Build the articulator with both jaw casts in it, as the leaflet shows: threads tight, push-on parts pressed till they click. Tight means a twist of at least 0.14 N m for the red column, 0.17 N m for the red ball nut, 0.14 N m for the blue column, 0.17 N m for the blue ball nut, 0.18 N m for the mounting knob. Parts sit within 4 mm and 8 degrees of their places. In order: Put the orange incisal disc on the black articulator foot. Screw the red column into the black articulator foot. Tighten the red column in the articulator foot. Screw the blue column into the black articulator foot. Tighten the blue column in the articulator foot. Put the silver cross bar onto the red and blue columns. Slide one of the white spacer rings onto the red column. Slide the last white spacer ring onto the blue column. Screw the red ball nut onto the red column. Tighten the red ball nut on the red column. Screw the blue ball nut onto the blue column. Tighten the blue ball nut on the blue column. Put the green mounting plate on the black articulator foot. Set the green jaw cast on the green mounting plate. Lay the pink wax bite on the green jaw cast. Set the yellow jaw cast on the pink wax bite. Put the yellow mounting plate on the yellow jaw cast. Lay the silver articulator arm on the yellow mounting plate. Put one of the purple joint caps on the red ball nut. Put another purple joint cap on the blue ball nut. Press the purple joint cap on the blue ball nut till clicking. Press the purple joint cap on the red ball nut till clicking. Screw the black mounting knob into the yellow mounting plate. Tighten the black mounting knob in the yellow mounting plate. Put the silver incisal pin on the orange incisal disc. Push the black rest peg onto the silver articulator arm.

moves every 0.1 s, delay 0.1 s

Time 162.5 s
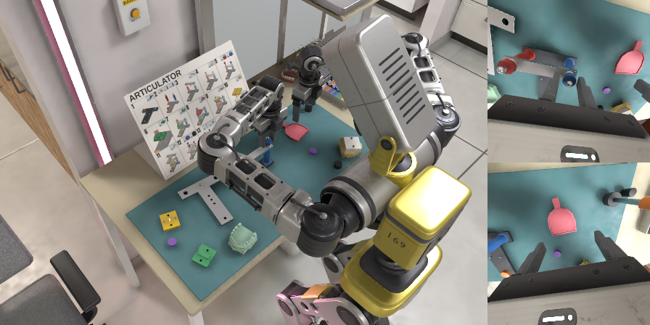C549 R546753526500600500561500579094e618690526 L514750489500600500559500581033e480689425

L500500500500445500500e501497501
L500500500500445500500
L500500500500444500500
L500500500501444500500e500498500
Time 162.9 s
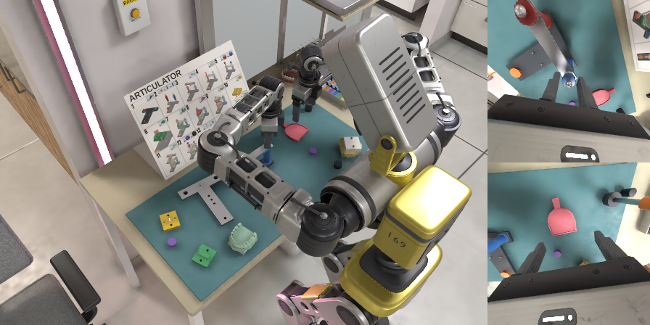C549 R546753526500600500561500579094e618690526 L514750489499600500480500598033e480689425

L500500500501448500467
L500500500500468500500
L500500500500488500500
L500500500500498500500
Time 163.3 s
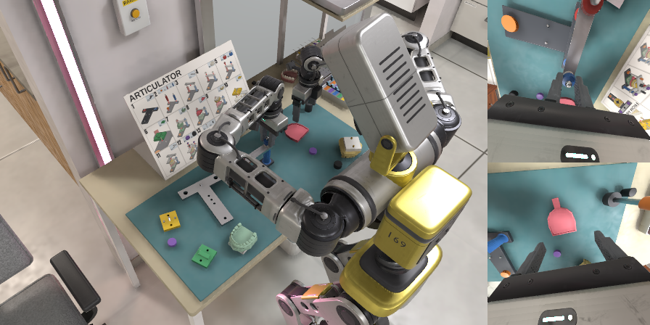C549 R546753526500600500561500579094e618690526 L514750489500600500428500569023e480688425

L500500500500504500500
L500500500500524500500e500499500
L500500500500545500500
L500500500500554500500
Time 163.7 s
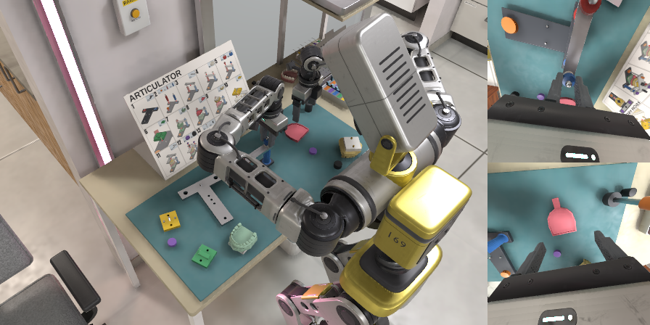C549 R546753526500600500561500579094e618690526 L514750489500600500446500584023e480688425

L500500500500555500500e500500500
L500500500499556500500
L500500499499556500500
L500500499500556500500
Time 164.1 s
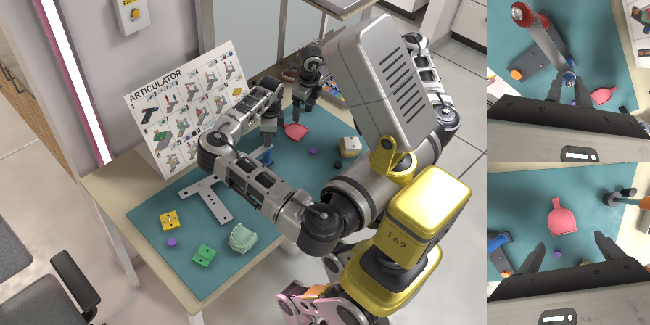C549 R546753526500600500561500579094e618690526 L514750489500600500536500593023e480689425

L500500499500556500500e499501499
L500500499499556500500
L500500499499556500500
L500500499499556500500e501501501
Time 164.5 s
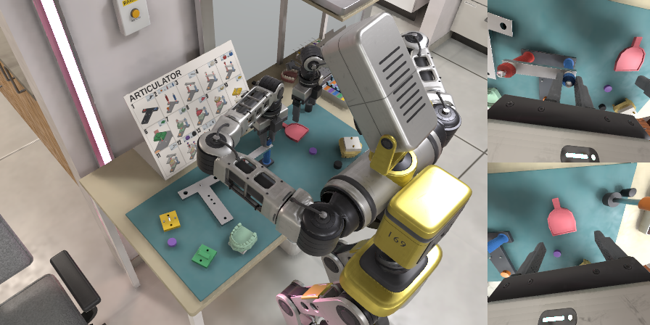C549 R546753526500600500561500579094e618690526 L514750489500600500589500545023e480691425

L500500499500556500500
L500500499500556501500
L499500499500556501500e500499500
L499500499499556500500
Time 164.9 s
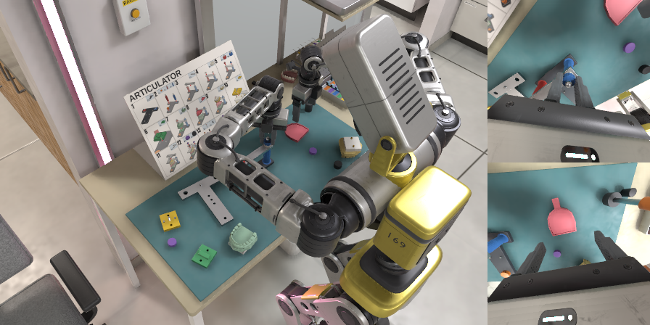C549 R546753526500600500561500579094e618690526 L514750489500600501593500463023e480691425

L499500499499556501500
L499500499500556501500e500499500
L499500499500556500500
L499500499500555500500
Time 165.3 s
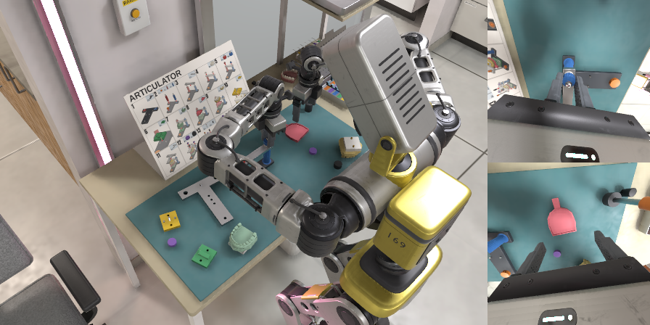C549 R546753526500600500561500579094e618690526 L514750489500600500534500406023e480691425

L499500499500555500500
L499500500500556500500e500500500
L499500500500556500500
L499501500500556501500
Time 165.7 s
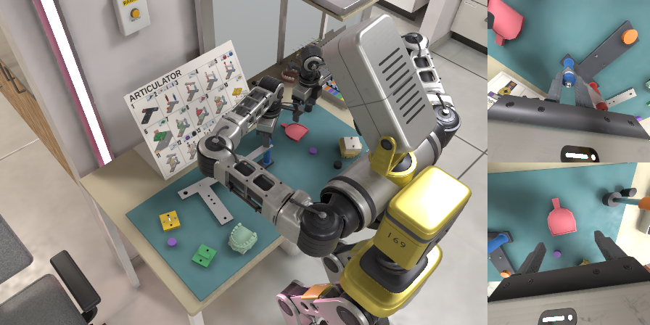C549 R546753526500600500561500579094e618690526 L514750489500600500453500412023e480692425

L499501500500556500500e500501500
L499501500500556500500
L499501500500556500500
L499501500500556500500e500500500
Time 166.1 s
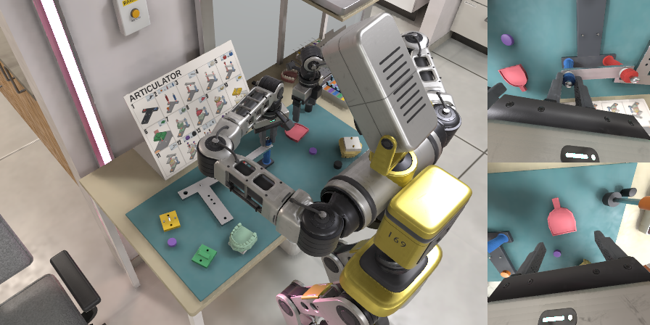C549 R546753526500600500561500579094e618690526 L514751489500600500403500477023e480693425

L499501500500552500500
L500501500500532500500
L500500500500511500500
hold
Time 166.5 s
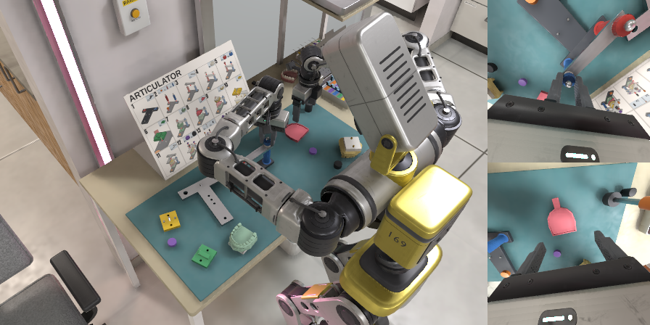C549 R546753526500600500561500579094e618690526 L514751489500600500407500536023e480693425

hold
L500500500500500500510
hold
hold
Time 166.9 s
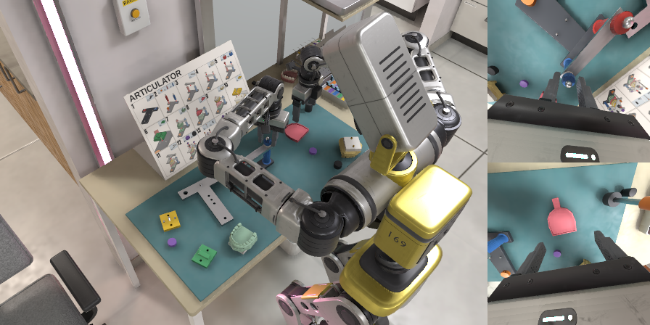C549 R546753526500600500561500579094e618690526 L514751489500600500407500536033e480693425

L500500500
L500500500500488500500
L500500500500465500500
Re500501500 L500500500500449500500e500497500
L500500500500445500500
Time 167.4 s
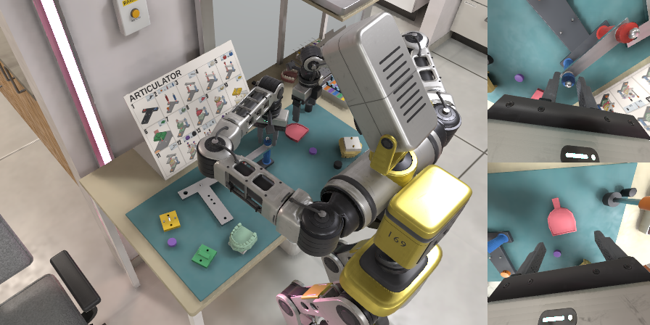C549 R546753526500600500561500579094e618690526 L514751489500600500400500503033e480693425

L500500500500445500500
L500500500500444500500e500499500
L500500500500444500500
L500500500500444500500
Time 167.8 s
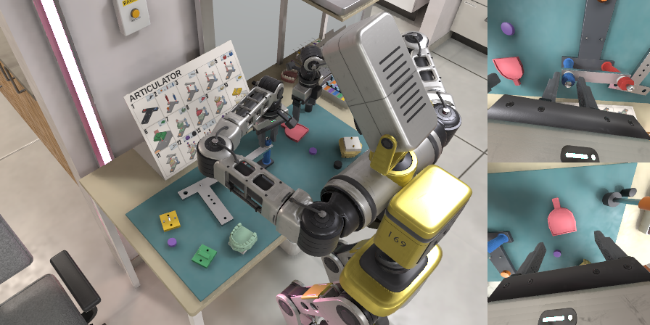C549 R546753526500600500561500579094e618690526 L514751489500600500439500421033e480692425

L500501500500444500500e501498501
L500500500500444500500
L500499500500444500500
L500499500500444500500e500499500
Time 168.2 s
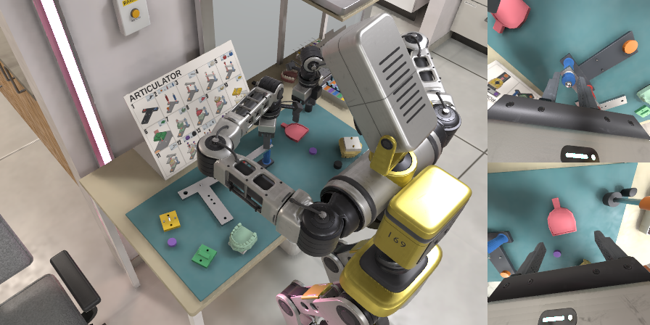C549 R546753526500600500561500579094e618690526 L514751489500600500508500400033e480692425

L500501500500444500500
L500501500500444500500e501496501
L500500500500444500500
L500499500500444500500
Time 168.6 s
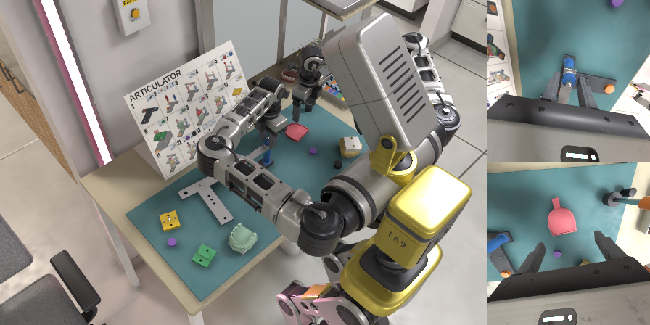C549 R546753526500600500561500579094e618690526 L514751489500600500580500440033e480691425

L500499500500445500500
L500500500500445500500e500499500
L500500500500444500500
L500501500500444500500e501497501
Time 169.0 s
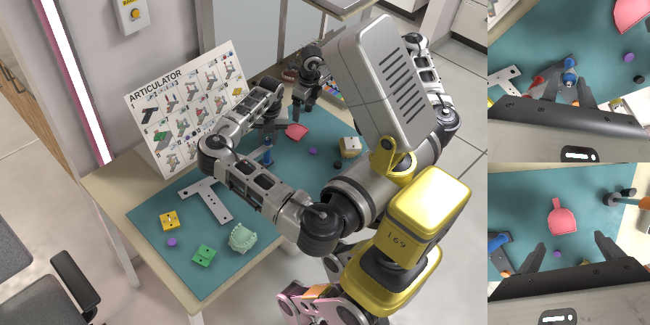C549 R546753526500600500561500579094e618690526 L514750489500600500598500519033e480691425

L500501500500444500500
L500499500500444500500
L500499500501444500500e500497500
L500500500501444500500
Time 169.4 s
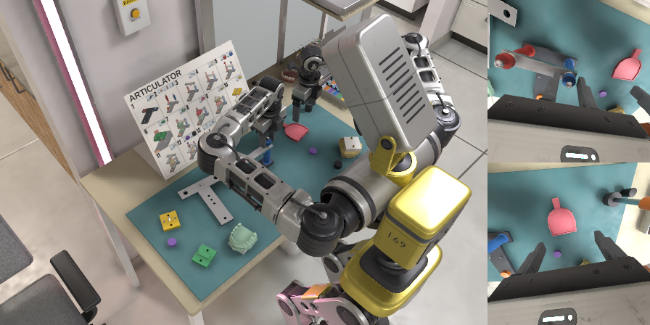C549 R546753526500600500561500579094e618690526 L514751489500600500551500586033e480690425

L500500500500444500500
L500500500500444499500e500498500
L500500500500444500500
L500500500500444500500e500494499
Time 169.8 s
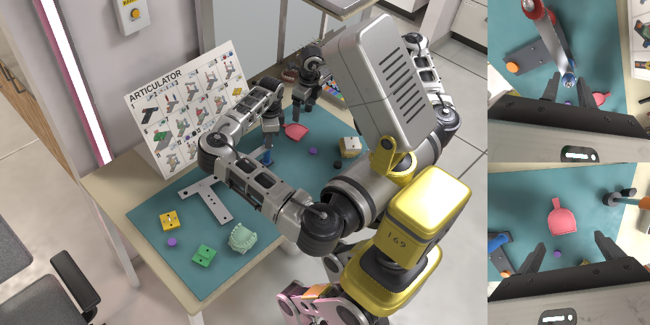C549 R546753526500600500561500579094e618690526 L514751489500600500469500595033e480689425

L500501500500457500467
L500500500500479500500
L500500500
hold
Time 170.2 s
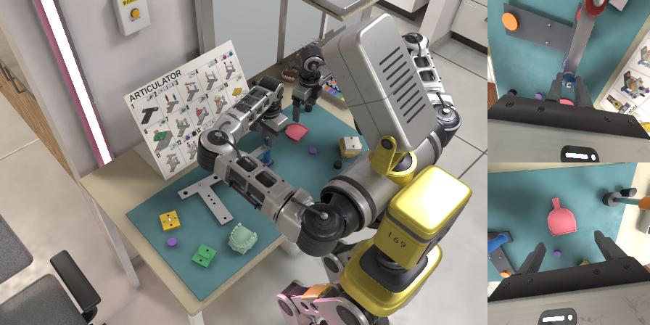C549 R546753526500600500561500579094e618690526 L514751489500600500427500568022e481688425

L500500500500513500500
L500500500500535500500
L500500500500551500500
L500500500500556500500
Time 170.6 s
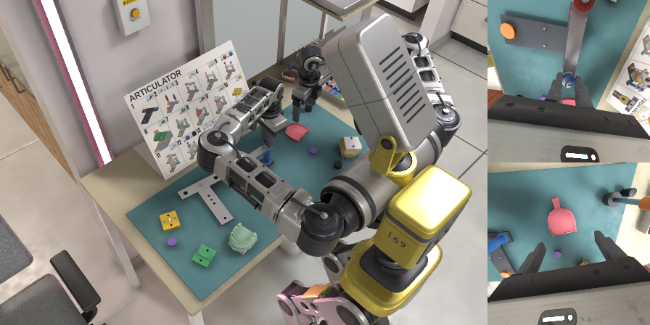C549 R546753526500600500561500579094e618690526 L514751489500600500454500589022e480689425

L500500500500556500500e500500500
L500500500500556500500
L500500499500556500500
L500500499500556500500
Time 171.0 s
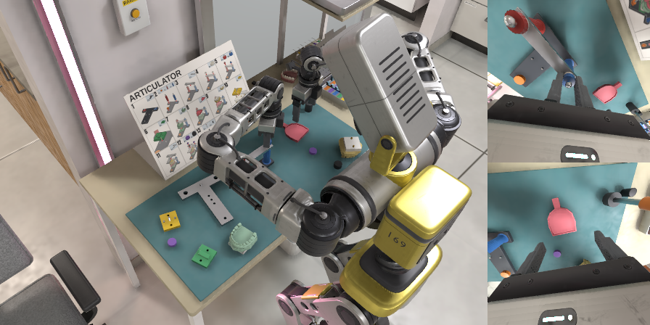C549 R546753526500600500561500579094e618690526 L514751489500600500536500593022e480690425

L500500499500556500500e500499500
L500500499499556500500
L500500499499556500500
L500500499500555500500
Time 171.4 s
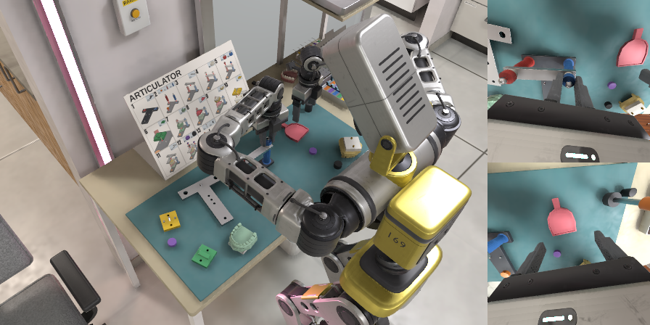C549 R546753526500600500561500579094e618690526 L514751489500600500597500525022e480691425

L500500499500555500500e500499500
L500500499499556500500
L499500498499556501500
L499500499500556500500
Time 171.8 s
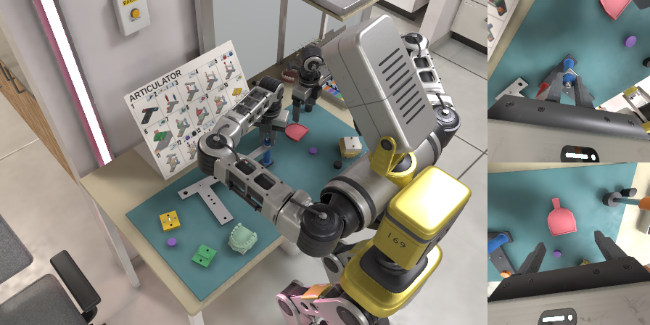C549 R546753526500600500561500579094e618691526 L514751489500600500589500454022e480691425

L499500499500556500500e499501499
L499500499500556501500
L499500499500556501500
L499500499500556500500e500498500
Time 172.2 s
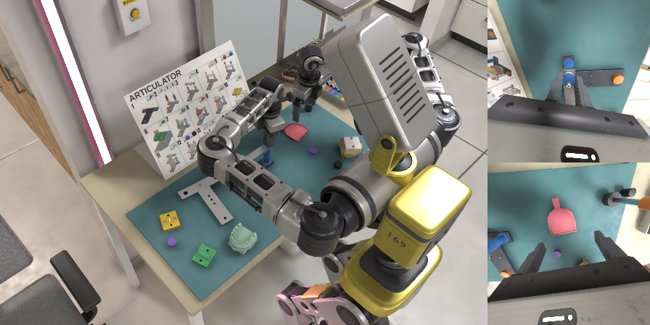C549 R546753526500600500561500579094e618690526 L515751489500600500524500403022e480692425

L499500499500556500500
L499500500500556501500
L499500500500556501500
L499500500500555500500e500499500
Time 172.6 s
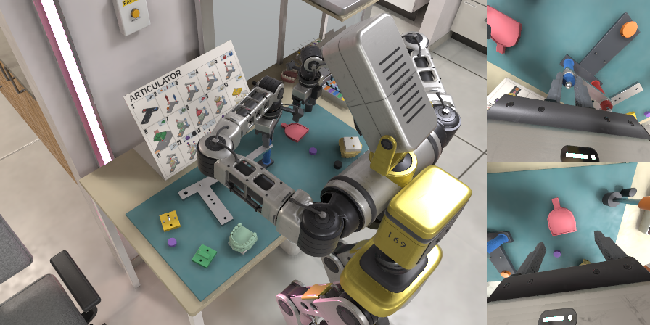C549 R546753526500600500561500579094e618690526 L515751489500600500443500417022e480693425

L499500500500555500500
L499500500500556500500
L499500500500556500500
L499500500500556500500e500500500
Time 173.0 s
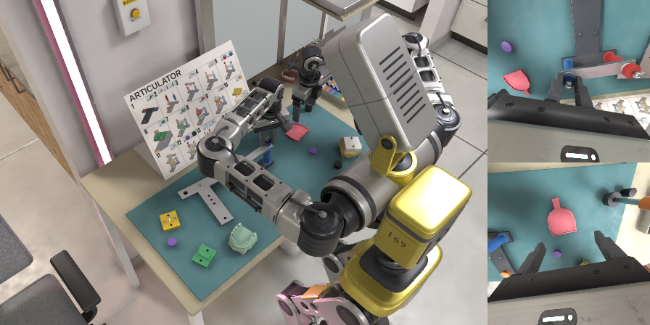C549 R546753526500600500561500579094e618690526 L514751489500600500401500487022e480693425

L499500500500544500500
L500500500500521500500
hold
hold
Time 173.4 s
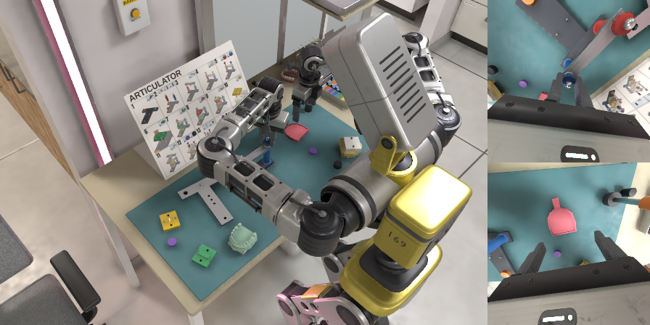C549 R546753526500600500561500579094e618690526 L514751489500600500407500536022e480693425

L500500500500500500510
hold
hold
hold
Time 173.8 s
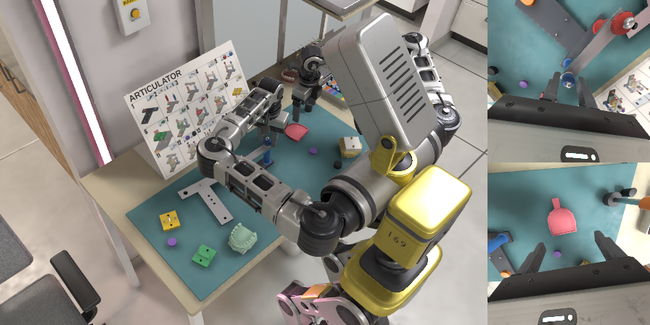C549 R546753526500600500561500579094e618690526 L514751489500600500407500536032e480693425

L500500500500496500500
L500500500500477500500
L500500500500456500500e501497501
L500500500500446500500
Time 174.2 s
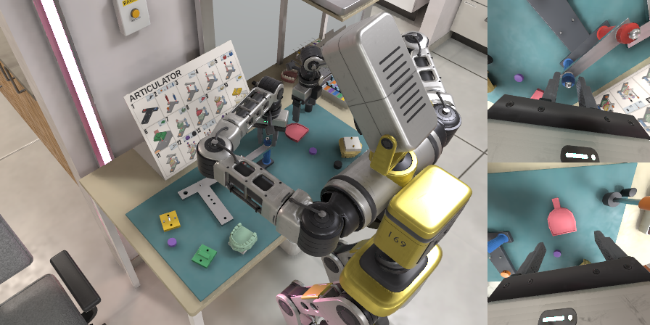C549 R546753526500600500561500579094e618690526 L514751489500600500400500503032e480693425

L500500500500444500500
L500500500500444500500
L500500500500444500500e501496501
Re500499500 L500500500500444500500
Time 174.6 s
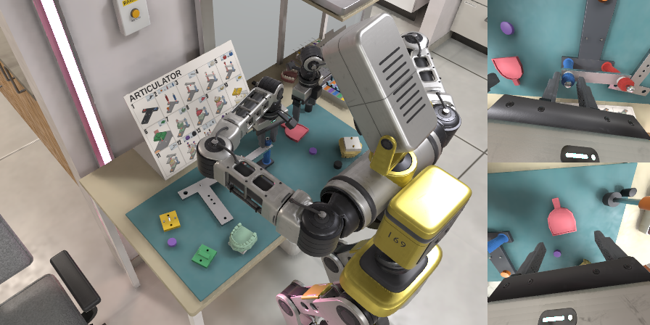C549 R546753526500600500561500579094e618690526 L514751489500600500431500427032e480692425

L500499500500444500500
L500500500500444500500
L500501500500444500500
L500500500500445500500
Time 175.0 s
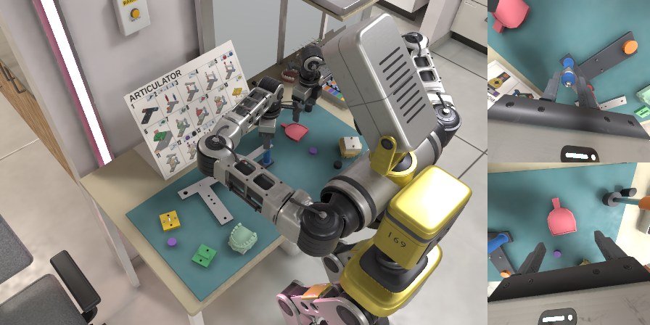C549 R546753526500600500561500579094e618690526 L514751489500600500509500400032e480692425

L500500500500445500500
L500500500500444500500e501496501
L500500500500444500500
L500500500500444500500
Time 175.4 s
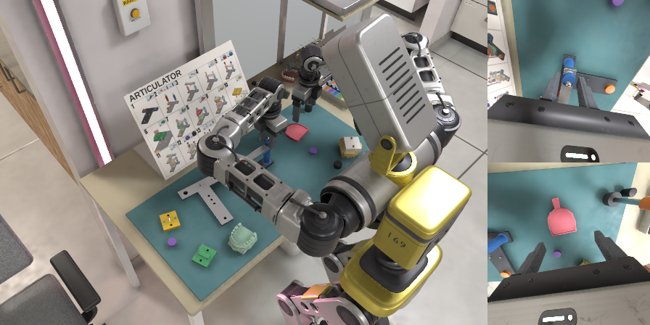C549 R546753526500600500561500579094e618690526 L514751489500600500580500440032e480691425

L500500500500444500500
L500500500500444500500e500499500
L500500500500444500500
L500500500500444500500e501497501
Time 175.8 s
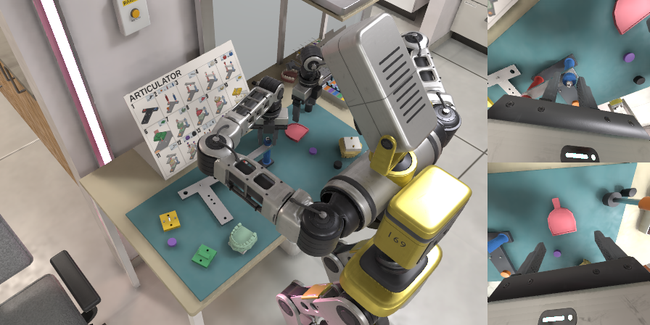C549 R546753526500600500561500579094e618690526 L514751489499600500595501530032e480691425

L501500500500444500500
L500499500501444500500
L500500500501445500500e500496500
L500501500500445500500
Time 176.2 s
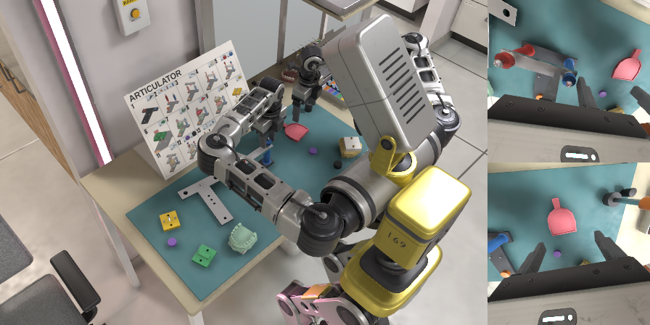C549 R546753526500600500561500579094e618690526 L514751489499600500551500586032e480690425

L500500500500444500500
L500500500500444499500
L500500500501444500500e500498500
L500500500500444500500
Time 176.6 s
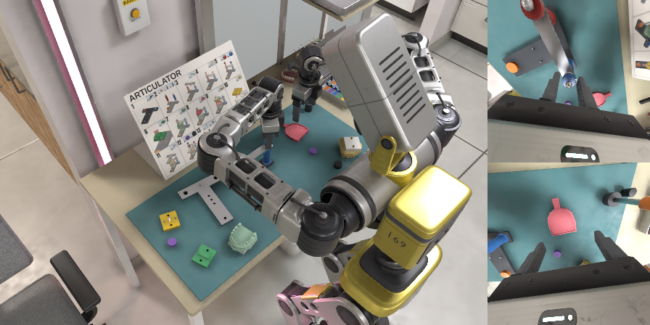C549 R546753526500600500561500579094e618690526 L514751489500600500469500595032e480690425

L501499500500448500467e500495499
L500500500500467500500
hold
hold
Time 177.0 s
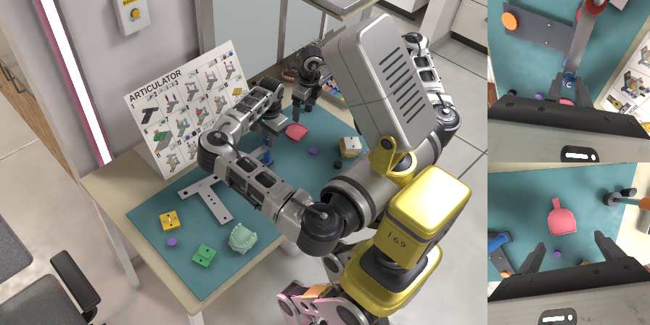C549 R546753526500600500561500579094e618690526 L514751489500600500427500568023e481688425

L500500500500504500500
L500500500500523500500
L500500500500544500500
L500500500500554500500e500500500
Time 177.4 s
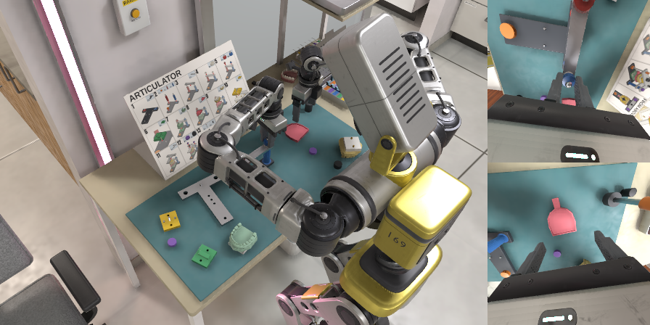C549 R546753526500600500561500579094e618690526 L514751489500600500454500589023e480689425

L500500500500556500500
L500500500500556500500
L500500500500556500500
L500500499500556500500e500500500
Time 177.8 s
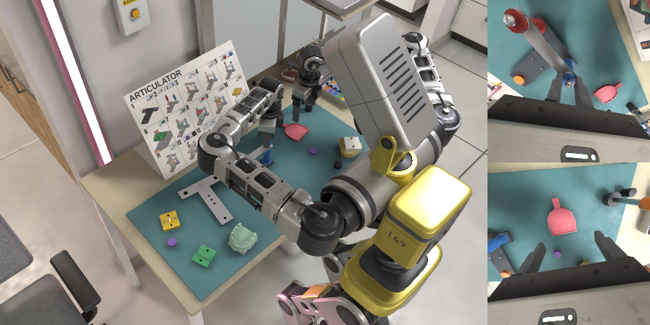C549 R546753526500600500561500579094e618690526 L514751489500600500536500593023e480690425

L500500499500556500500
L500500499500556500500
L500500499499556500500
L500500499499556500500e500501500
